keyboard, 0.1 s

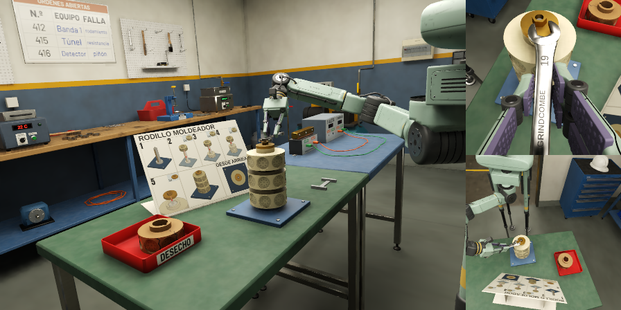R 119 176 1087, -26 63 -73, -94 0 34, 20. Base. Camera 1213, -2 22 98, 100 8 0

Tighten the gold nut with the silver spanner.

> s2 x20
